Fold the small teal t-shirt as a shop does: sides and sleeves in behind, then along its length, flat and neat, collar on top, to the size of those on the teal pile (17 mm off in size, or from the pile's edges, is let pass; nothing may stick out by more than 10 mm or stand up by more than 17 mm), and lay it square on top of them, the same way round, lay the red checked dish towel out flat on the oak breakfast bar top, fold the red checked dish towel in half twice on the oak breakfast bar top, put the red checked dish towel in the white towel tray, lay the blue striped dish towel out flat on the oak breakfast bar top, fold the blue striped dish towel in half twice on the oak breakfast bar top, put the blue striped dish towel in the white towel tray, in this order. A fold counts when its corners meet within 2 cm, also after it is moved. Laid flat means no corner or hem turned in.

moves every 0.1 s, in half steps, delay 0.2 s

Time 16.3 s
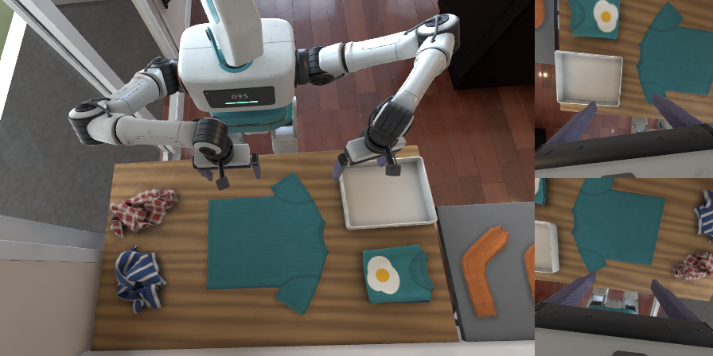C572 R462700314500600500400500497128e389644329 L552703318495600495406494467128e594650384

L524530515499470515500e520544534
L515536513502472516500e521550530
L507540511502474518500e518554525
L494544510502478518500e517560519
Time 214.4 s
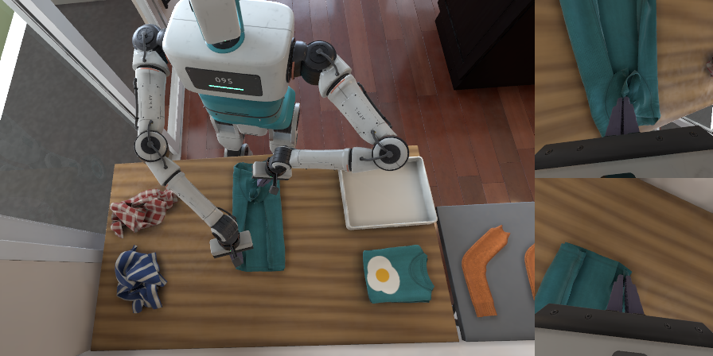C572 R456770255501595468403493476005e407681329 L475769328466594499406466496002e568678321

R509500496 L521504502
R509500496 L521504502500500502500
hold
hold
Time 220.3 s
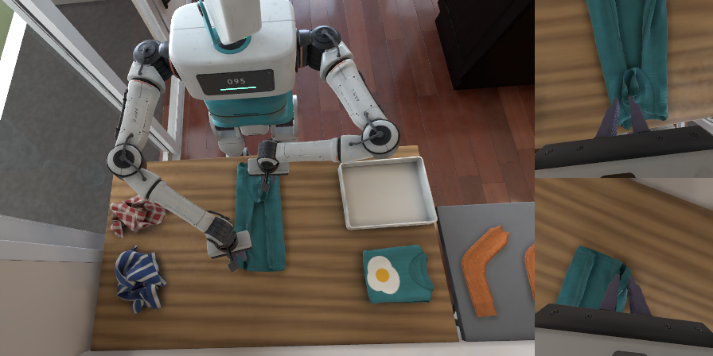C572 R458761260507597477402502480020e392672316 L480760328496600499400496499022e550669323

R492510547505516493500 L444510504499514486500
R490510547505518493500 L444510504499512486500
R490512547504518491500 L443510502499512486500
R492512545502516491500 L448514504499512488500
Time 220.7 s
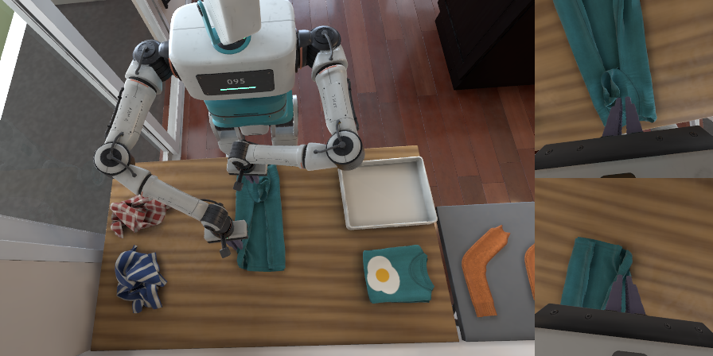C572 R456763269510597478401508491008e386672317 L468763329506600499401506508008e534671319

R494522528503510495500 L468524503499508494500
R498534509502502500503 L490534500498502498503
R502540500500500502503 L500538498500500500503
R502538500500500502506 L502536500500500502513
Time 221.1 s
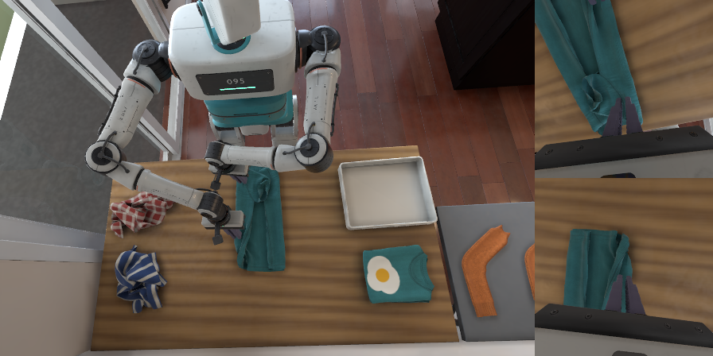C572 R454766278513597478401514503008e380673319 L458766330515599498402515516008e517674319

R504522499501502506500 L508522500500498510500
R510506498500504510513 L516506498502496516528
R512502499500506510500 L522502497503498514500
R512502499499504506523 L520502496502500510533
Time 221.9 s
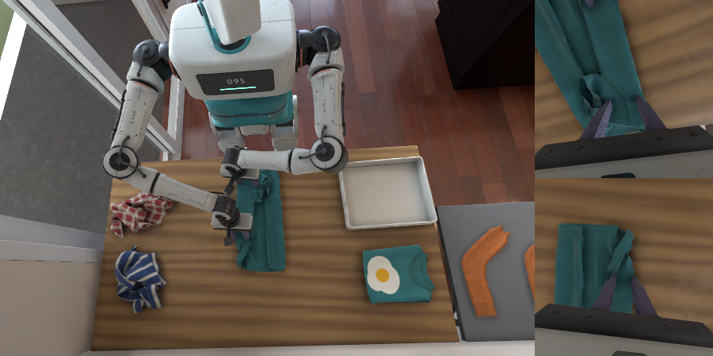C572 R457773278504598479400505507043e391677316 L463773330504600500401504514067e530677319

R512500499 L520502498
R512500499498500502510 L520500498500500500517
R510500500 L520500496
R512500497500502502510 L520500498500500502518
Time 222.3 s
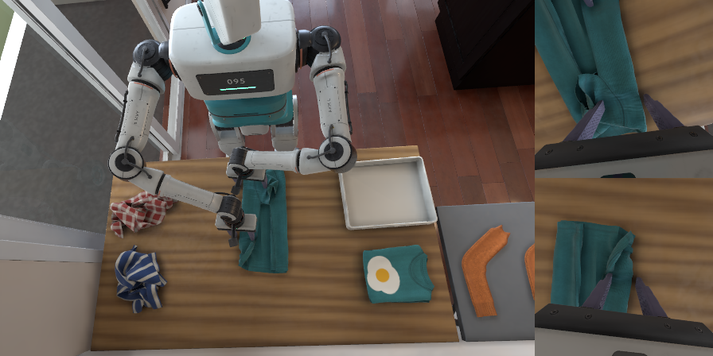C572 R460773277503598479400504507055e393677316 L467773329503600500401503514091e534677320

R512500497 L520500498
R510498500 L518498496
R506482501 L510482498
R502462500 L504464499
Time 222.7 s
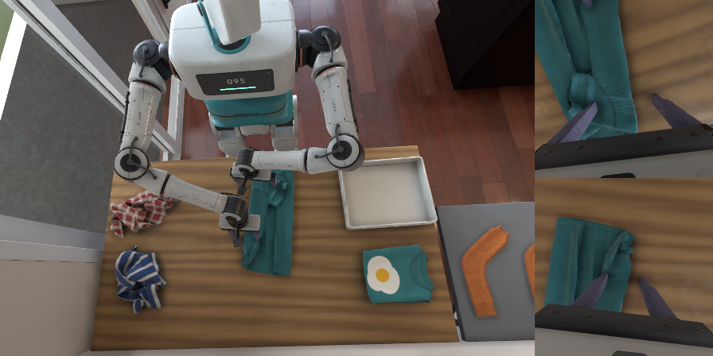C572 R462773277501598479400503508075e397678315 L471773328502600500401502514126e539676320

R500454498 L500454500
R500458500 L500458500
R500476500 L500476500
L500492500
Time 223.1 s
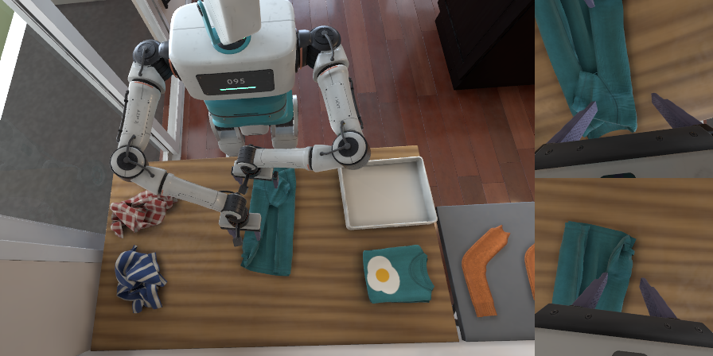C572 R463766277501598479400503508075e396674315 L473766328502600500401502514126e541672320

hold
R500500500
R500500500500502500488 L500502500500500500479
R499502494503512495500 L504502499500502498500
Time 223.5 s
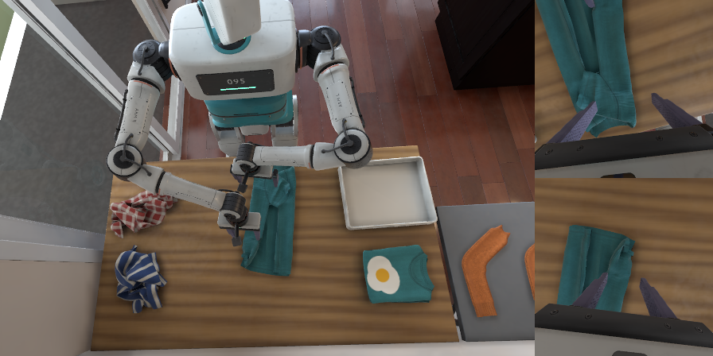C572 R463763277501598479400503508075e395672315 L473763328502600500401502514126e542670320

R499504486505524493476 L507502496499504496460
R498504482507530492500 L509502496499504496460
R498502484507530492489 L511502495499502496460
R498504484507530492500 L511502495499502494467
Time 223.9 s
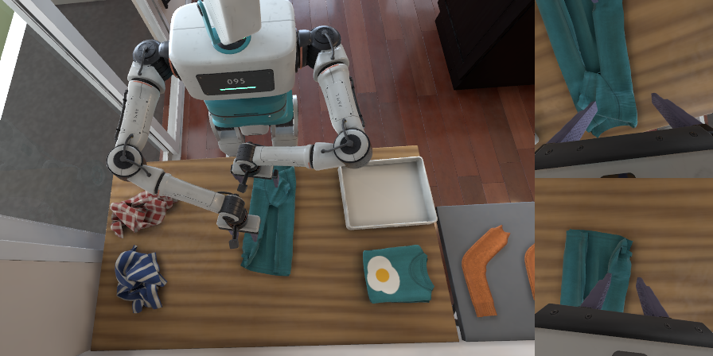C572 R463764275502598481402506520051e396674315 L474764327504600499401504516110e541670320

R498504484506530490488 L509504496499504494460
R498504484506530490500 L509504496499504496465
R498502482507530492488 L509502496499504496466
R498504484507528492500 L509502496499504496500
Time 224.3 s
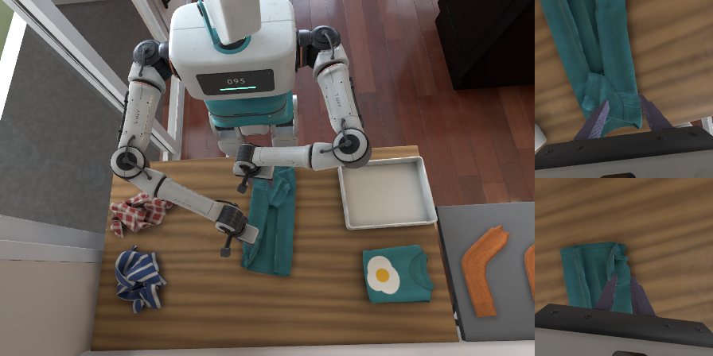C572 R462764272505599486410510543028e396676315 L476764327507600498402508518048e541669320

R498504484507528492491 L509502496499504494482
R498504484506530490500 L511502495
R501506485505528493500 L509506496499502496500
R500518490503516495500 L506518499
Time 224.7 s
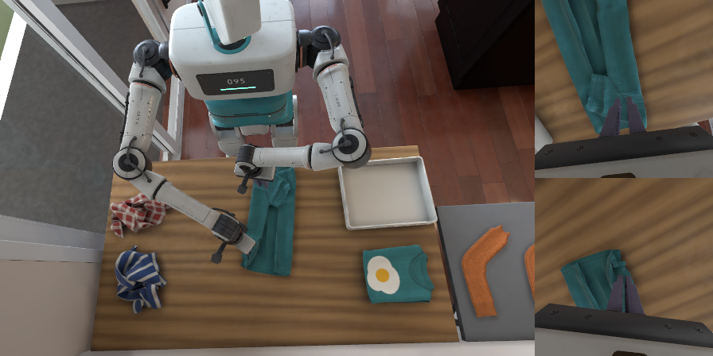C572 R462765268508599490423513563003e396678316 L478765326511599497403511521004e540669320

R502532498 L502532500
R500540500 L500540500e487516499
R500538498500500502512 L500538500500502500517e494518499
R503522493503504505500 L506522499501502506500e519512504
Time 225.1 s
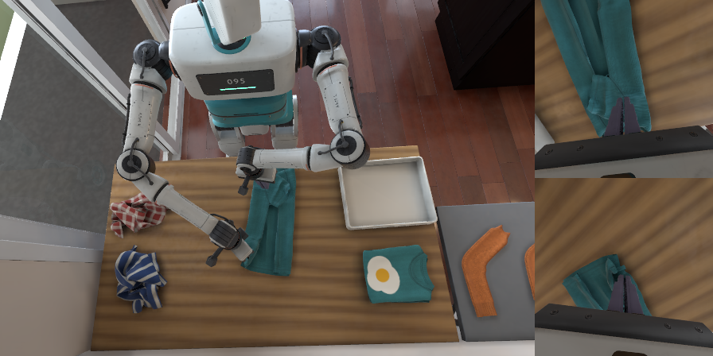C572 R462769266510599491431514571003e397681316 L479769325512599497403513521004e539671320

R507506492506506507524 L516506497503502512533
R510506492506504507500 L521506495502502510500
R510504490505504505536 L521504495501502506540
R510504490 L518504496503502503534
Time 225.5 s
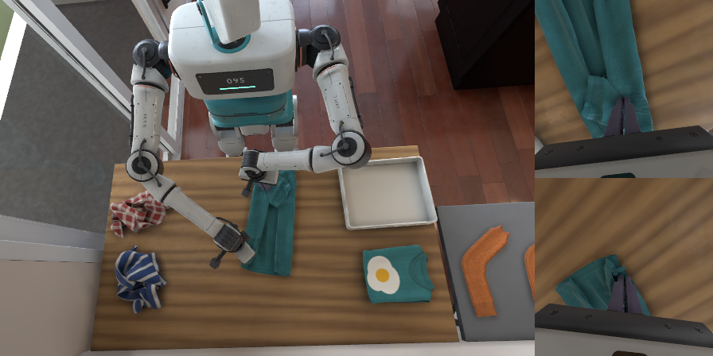C572 R463774265506600494432509573003e405684316 L481773325507600498403507523010e545673321

R508504490502500502540 L518504496502500502528
R508504490500500502540 L520504496
R510504490500502502533 L518506496500500502517
R510504490 L521504495
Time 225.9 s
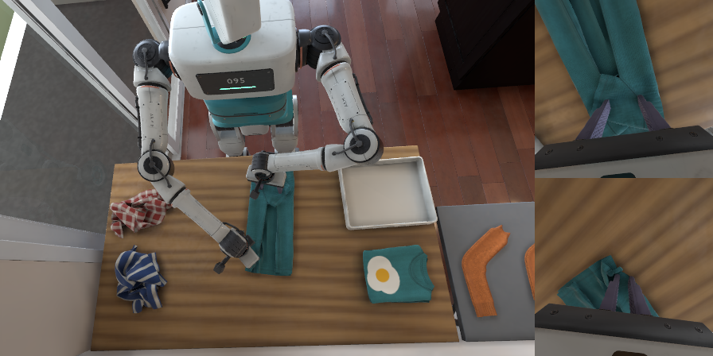C572 R464774263504600496433506574031e410685316 L485773324504600499403504524070e549672322

R510504490500500502512 L520504498500502500517
R508502490 L522504497
R508498490500500500500 L518500498502500498500
R505482493 L514484497
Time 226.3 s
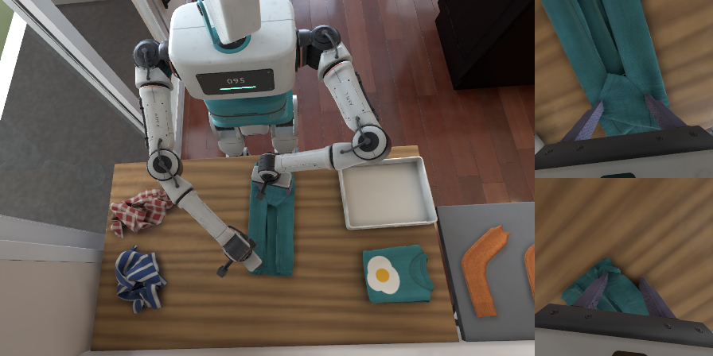C572 R466774261503600496434505575075e417686317 L489773323502600499403503524103e554672324

R503464497 L508468498
R500454498 L502456500
R500456500 L500456502
R498474500 L500474500
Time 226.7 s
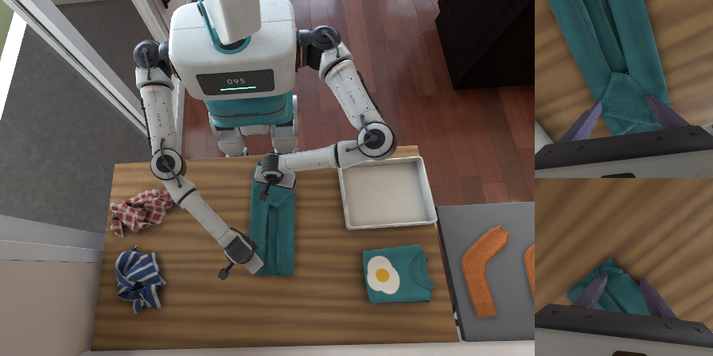C572 R468770259503600497434505575075e418684317 L491769322503600499403503524104e557669325

hold
hold
R502502500502508498497 L506498482503486503495
R503502497503514493496 L515498464505470505491
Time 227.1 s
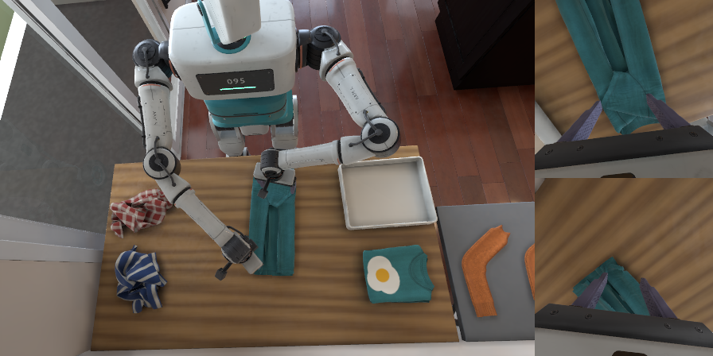C572 R467764259503600496434505575075e416680316 L491763322503600499403504524104e558666325

R503502495503516493500 L517498457506466507500
R501504496503516493500 L518498459506466507487
R502504498503516493497 L518496459506466507500
R501502496503516493495 L515498458506466507496
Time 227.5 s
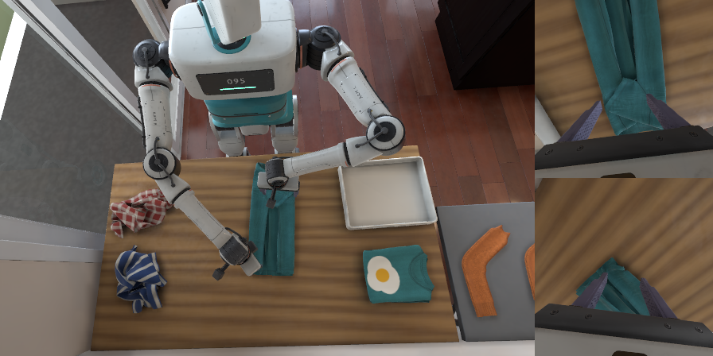C572 R468764259506600497441506580071e415681316 L494763316500600503400500507096e562666327

R501502496502516491500 L513498458506466507500
R501502496502516491500 L513498458503466505496
R502502498503516493500 L513498458503466505500e509502504
R502502498503518493495 L513500458506466507495e504500501
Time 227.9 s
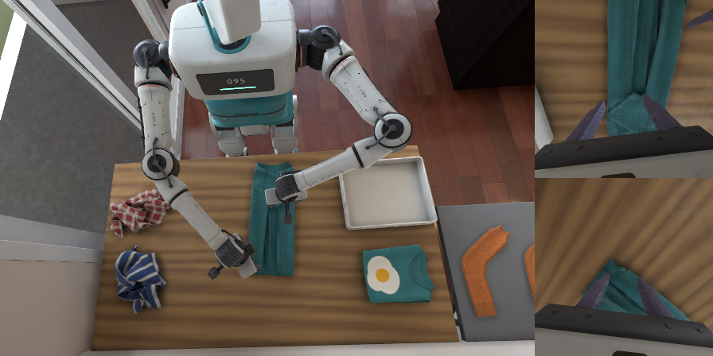C572 R468765258512599498451507587066e414682316 L497762307493600507402495480087e566668330

R501502496503518493500 L513500458506466507500e505504503
R501502496503516493500 L511500459506466507496
R503502497503516493500 L509500459505466505500
R503502497503516493495 L507502457505464505496
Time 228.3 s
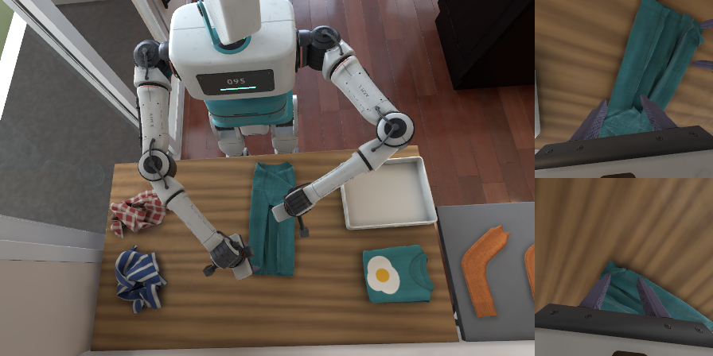C572 R468765257518598498465508593061e411683316 L500762296486599508413491452074e568670331

R502502498502516491500 L505502458506466507500
R501502496502516491500 L505502458504466507496
R501502496503516493500 L505502458503466505500
R502502498503516493496 L503504458505466505495
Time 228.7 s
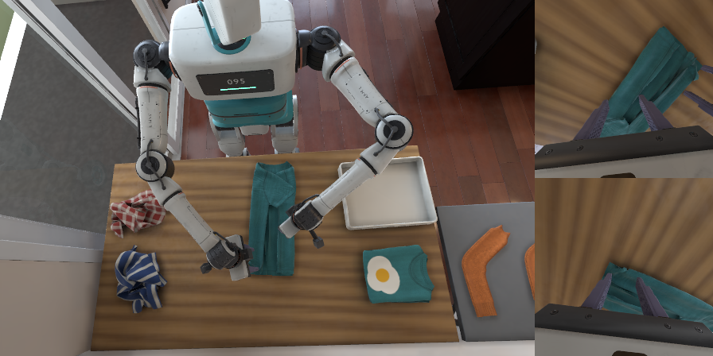C572 R469766256523597497478508597056e408684316 L502762287479597508429490430066e567672330

R503502495503516493500 L501504459506466507500
R503502495503516493497 L501504459504466507496
R502502498503516493500 L501506457504466507500
R502502498502516491500 L499506457506466507496
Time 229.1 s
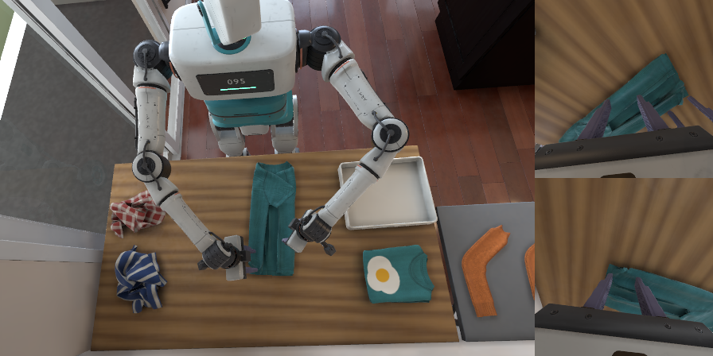C572 R469766256527596496489507599052e406685316 L502763279473596506448491415061e565674329

R501502496502516491500 L497506458505466505500
R502502498503516493495 L497506458503466505496
R503502497503516493500 L495506458504466507500
R503502495503516493500 L497508458506466507495
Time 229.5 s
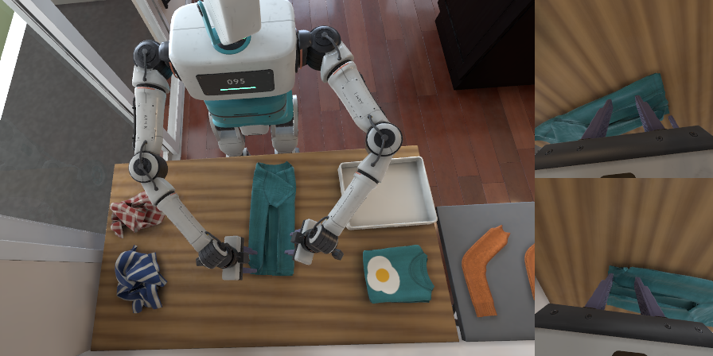C572 R470767255532594494502505600049e403686316 L502764269467594502472493404053e562677328

R501502496503516493500 L495508458506466507500
R502502498503516493496 L494508456505466505496
R502502498502516491500e485498499 L493508459505466505500
R501502496503516493500 L495508460503468505500
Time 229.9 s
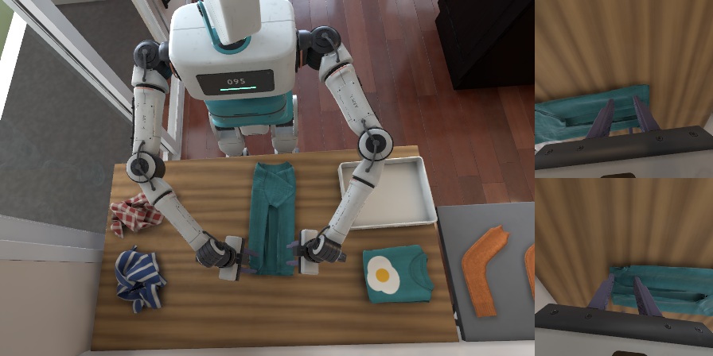C572 R470767254537593492516502599040e400688317 L501766258462592497502497400040e555681325

R502500498501510496500 L498504474501480504500
hold
L500500500
hold
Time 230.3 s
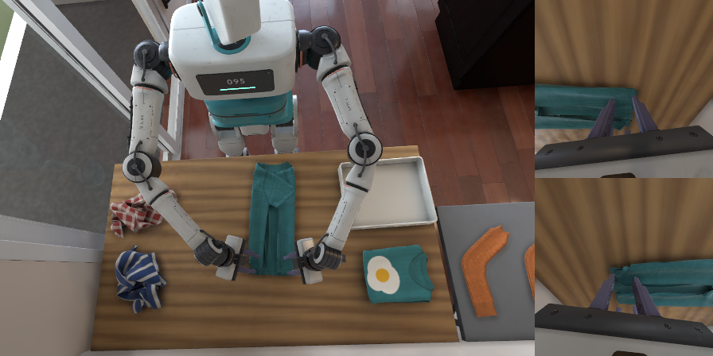C572 R471767253540591489525500597040e398687317 L500767252460591492520500402040e552683324

R500502500 L500502500
R500508502 L500508500
R501514504 L500514500
R499518504 L500516500
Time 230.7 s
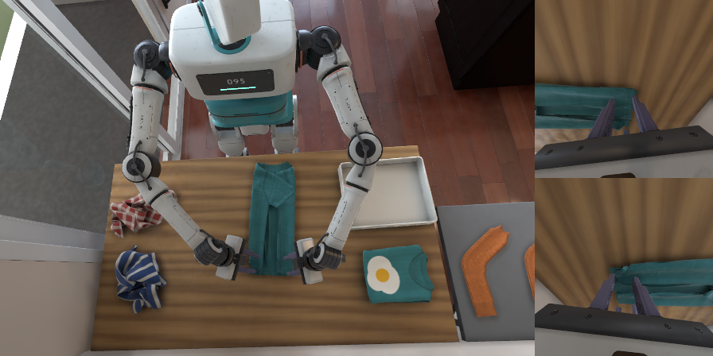C572 R471768254540591489526500597040e398688317 L500768252460591491521500402040e552683324

R501518506 L500516500
R501516506 L498516502
R501514504500500500490 L498516502500500500492
R501510504500500500490 L500510502
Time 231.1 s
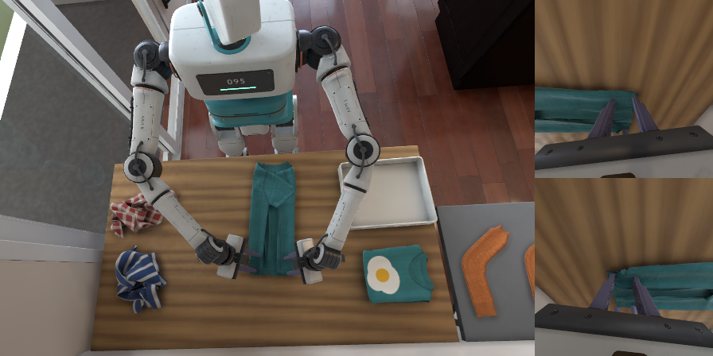C572 R471771255540591489525500597040e398689318 L500771252460591492521500402040e550686325

R501504506500500500490 L499504504500500500490
R502504508 L499504504500500500493
R501504504500500500490 L501504504500500500490
R501504506 L499504506
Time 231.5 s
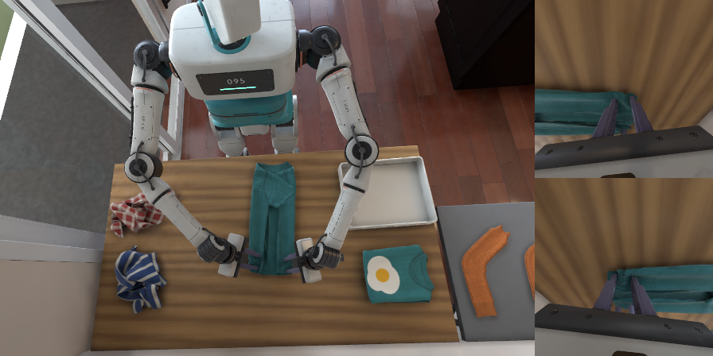C572 R471772256540591489526500597030e398690318 L500773252460591491521500402030e551686325

R499504506502500502490 L499504506502500500491
R501504506502500502490 L499504506
R501504506500500500496 L499504506500500500497
R502504508 L501502506
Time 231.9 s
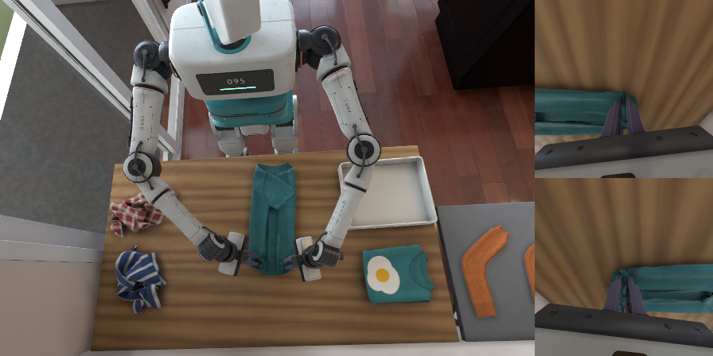C572 R472772257540591489526500597011e397690318 L499773254460591492521500402011e552686325

L501504506500500498495
R499504506 L499504506
R500504508 L500504508502500500500
hold
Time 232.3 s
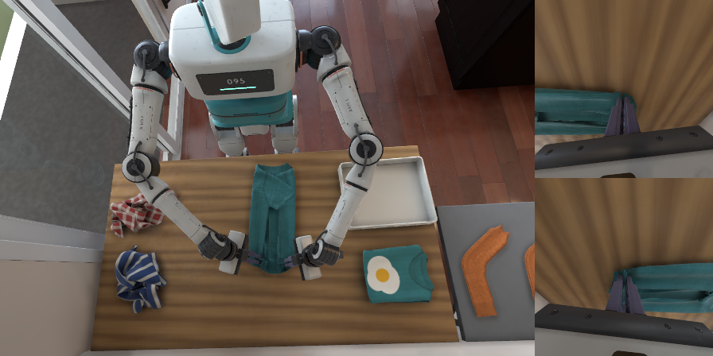C572 R472772257540591489526501597007e396690318 L499773254460591491521499402004e553685326

hold
hold
R499488515506498501500 L502488516506502499500
R497472525513496501500 L502470528510504500500
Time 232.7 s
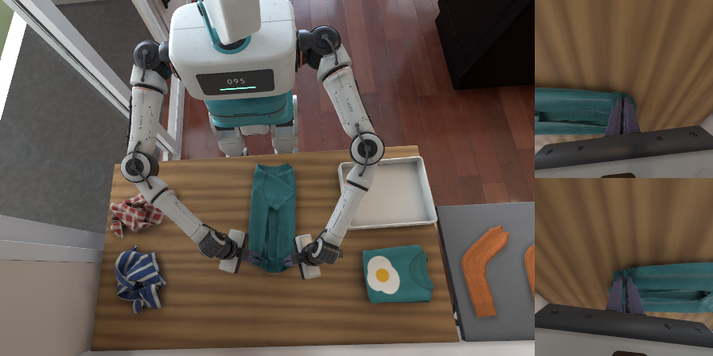C572 R472772258540591489526501597007e395689318 L499773255460591491521500402004e554685326

R498462527512496499500 L505460530512504499500e515470503
R500462529512496499500 L503460530512502499500e512470499
R498462529512496499500 L503462530513504501500e510472500
R498460529512496499500 L503462532513504501500e513478503
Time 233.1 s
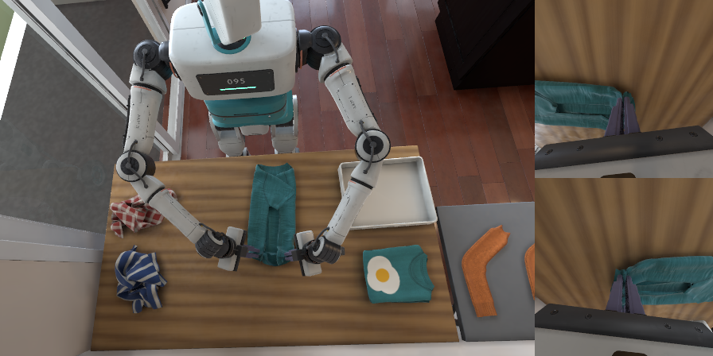C572 R472765264540592498523492597007e393686317 L500765261461592500519508402004e557679326

R500460535506494501500 L502460536506506501500
R501462541500494500500 L501460541500506500500
R499460543498494498500 L502460545498506500500
R499460543498492498500 L500460545498508502500
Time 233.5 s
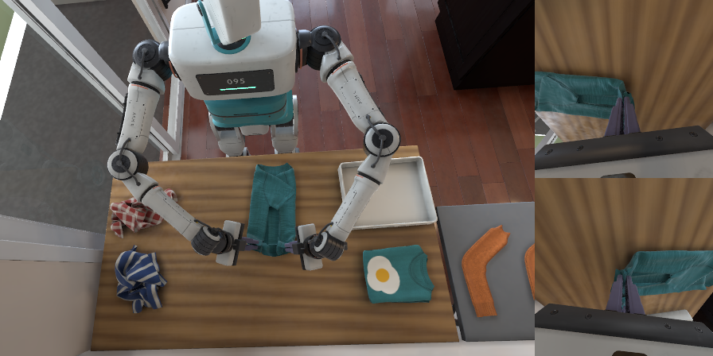C572 R472757271540591504520487597007e390683317 L500757268460592505515512402004e561675327

R499460543498492498500 L501460543498508502500
R502462545498492500500 L501462543498508500500
R501466543496492501500 L499466543496508501500
R501472541494492499500 L499472541494508501500
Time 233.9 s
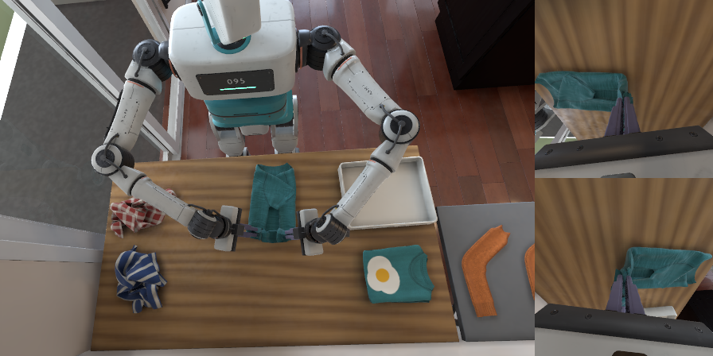C572 R472747282541591503514490599007e381676319 L501747279460591505509510401004e572668334

R501474541494492499500 L500472539492508500500
R499474541492492500500 L501472541492508500500
R501472543492492500500 L501474543492508502500
R500476539492494500500 L500476539492508502500
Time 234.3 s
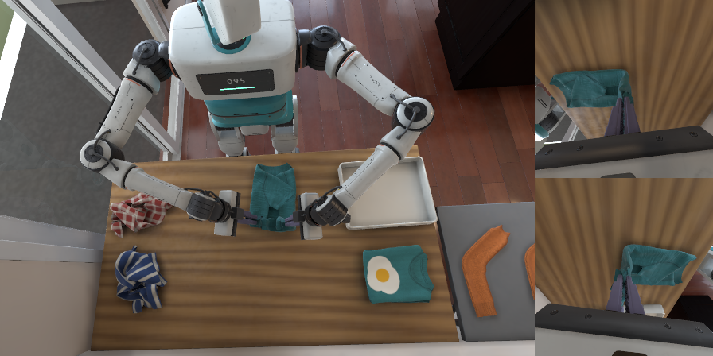C572 R472742290541591501509495600007e377673320 L501742287460592502504504400004e578665338

R501486522496496499500 L501486522
L499496506
hold
R500500500
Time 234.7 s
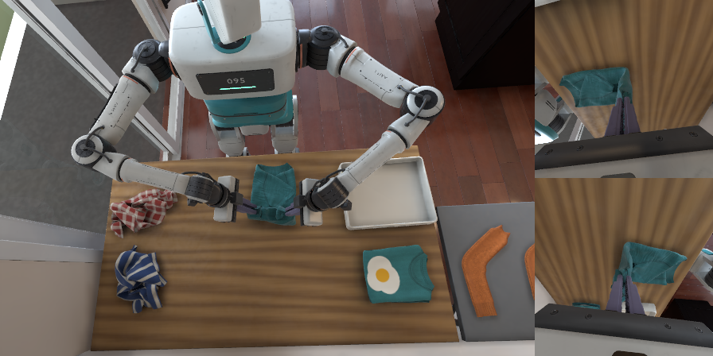C572 R472738296541591498505500600007e373670322 L501738294459591500500500400004e583663344

hold
hold
hold
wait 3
R500502502 L500502502498500500500
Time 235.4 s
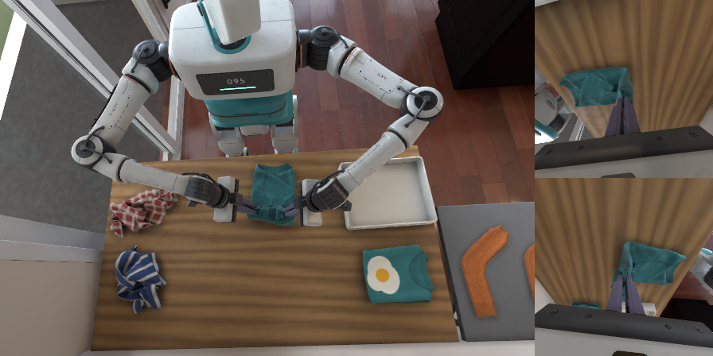C572 R472738296541591498505500600007e373670322 L501738294459591500500500400004e583663343

R501512514494498501500 L501510514494502499500e508496510
R502522526490496500500 L503520530492506500500e517498519
R501524531490494500500 L502522536490506500500
R501526531488494501500 L500522537488506501500
R499528531488494501500 L500524535488506501500
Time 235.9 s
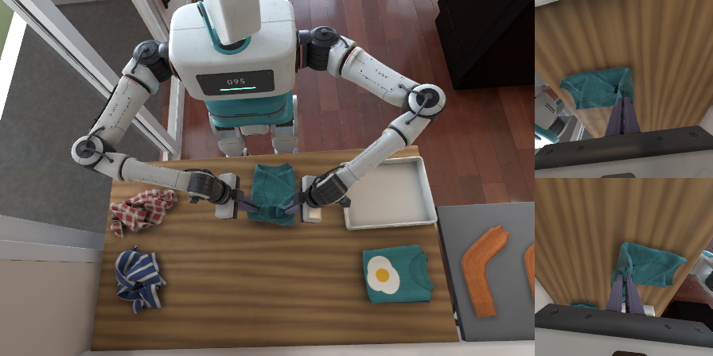C572 R472741300541591494503505600007e372671322 L501741298459591497498496400004e586663347

R499528531490494500500 L500524535490506500500
R501528533490494502500 L502524534489506498500
R501528533490496502500 L502524536489506498500
R501528533488494501500 L500528537490506500500
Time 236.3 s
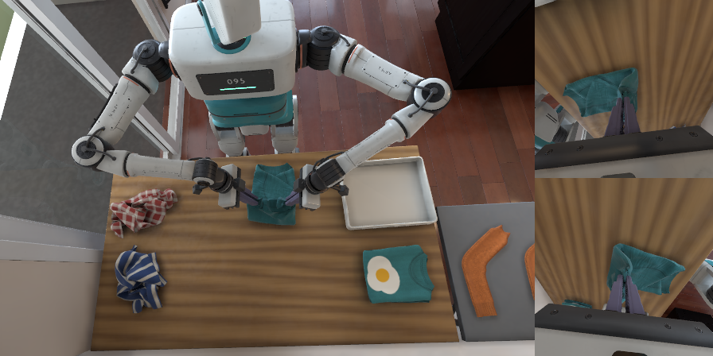C572 R472746306541591489499513599007e371673323 L501745305459591491494488401004e589665351

R502530534488492503500 L500532537489508498500
R500532537490492502500e510516498 L500532539489508498500
R500532537490492502500 L500534539489508498500
R500532535488492503500 L502534538487508499500e508516519
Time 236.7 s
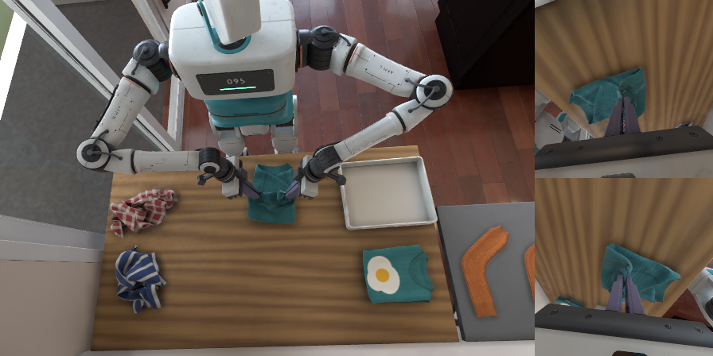C572 R473753313540590483494521598007e372677323 L501752313459590485489479403004e592668356

R502532534488492503500e505516497 L500532539487508499500e508514517
R502532536490492502500e515530501 L500532539489508498500
R501528533490492502500 L502532534489508498500
R500518520494496501500 L501520522
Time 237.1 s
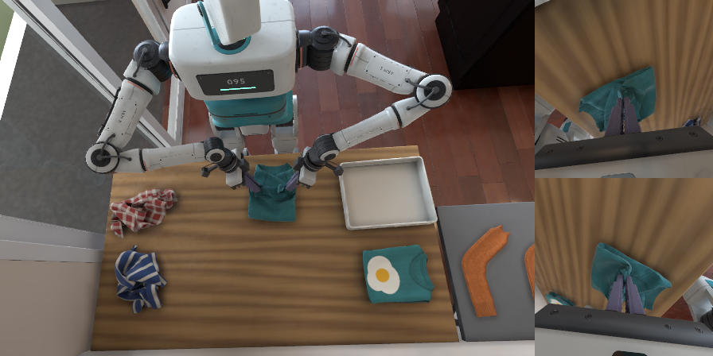C572 R473760321540589478487529595007e374682322 L502759322459589480483471406003e595671360

hold
hold
hold
hold
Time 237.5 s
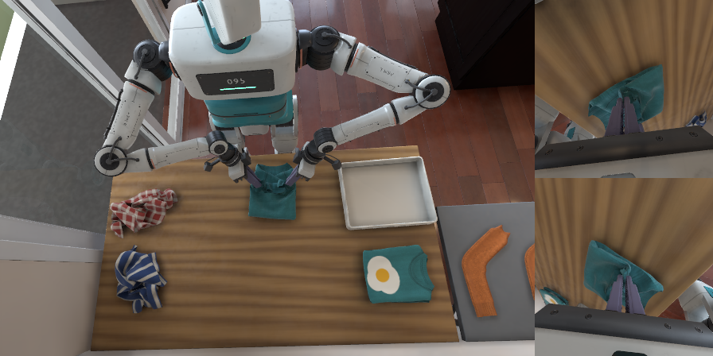C572 R473764326540588475484534593007e376687323 L502763327459588477480467408003e596675363

hold
R499506506504500501500 L499506506504500499500
R499512513510500500500 L501514512510500498500
R501514514512500499500 L501516514512500499500
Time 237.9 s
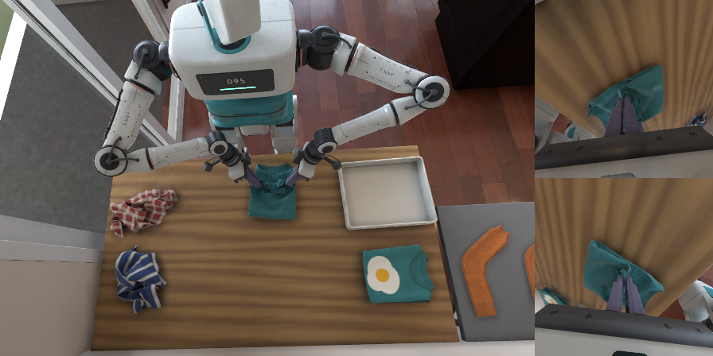C572 R473764326540588475484533593007e376687323 L502763327459588477480467408003e596675362

R499514515512500499500 L501516514512500499500
R502514516512500499500 L500516516512500499500
R499512515510500500505 L499516515510500500510
R500506510 L500510510506500501505
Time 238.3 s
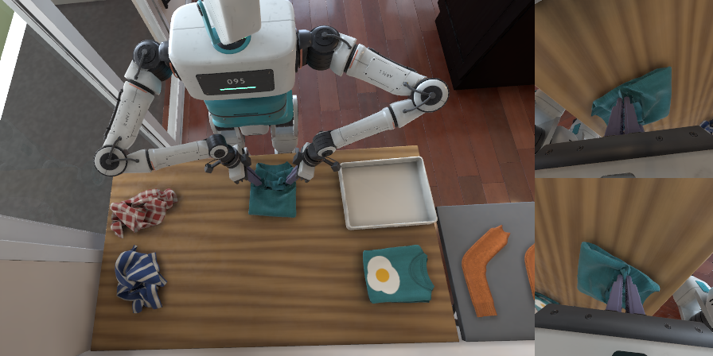C572 R473767329540590483484525596007e375688323 L502767330460590485480476405003e595675360

R499502506502500502510 L501502506504502501512
L501498504
R500498502500500500509 L500498502500500500510
R500498502 L498498502
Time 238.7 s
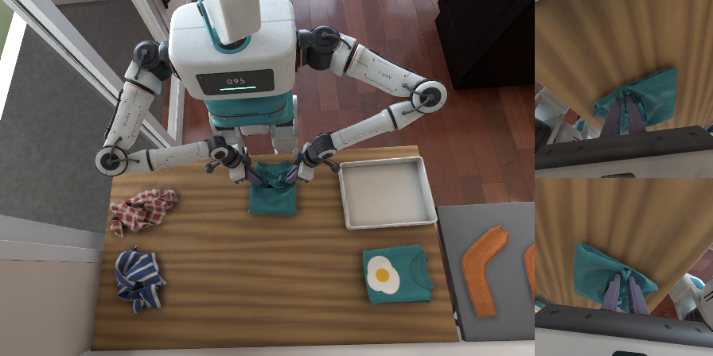C572 R473768331540591487484521597017e375688323 L502768332459591490479480404007e594675359

R500496502502500500500 L498496502500498500500
R500484502508506498500 L500484500506494501500e499482494
R500470500514512499500 L501470496515490501500e498474492
R500464498518514498500 L500464490518488500500
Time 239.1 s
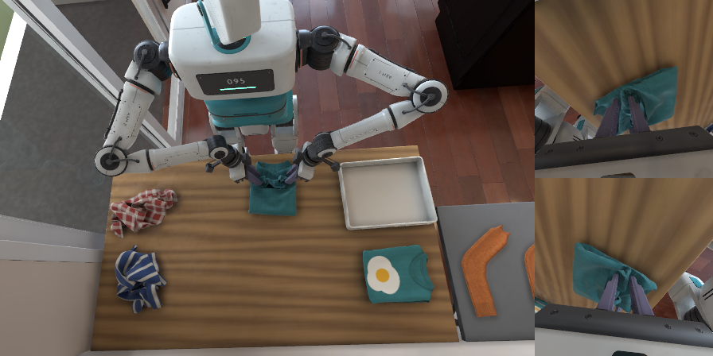C572 R473768332540591488485519597026e375688323 L502768333460591490481481404023e594675360

R500464492518514498500 L499464488518488500500
R500464484518516498500e489470498 L500464480518490500500
R500466482518514498500 L499466476516490500500
R499480486510508500500 L498480484511494502500
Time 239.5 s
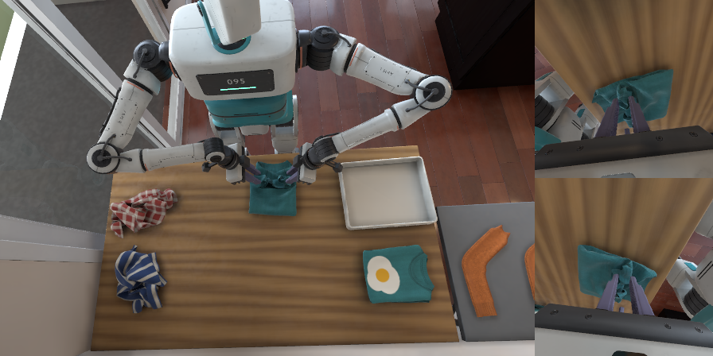C572 R473760331540591496496507600026e373684323 L502760330460592499489494401023e594670358

hold
R500500500500500500500
hold
R502502498500500500493 L500502498500498500494
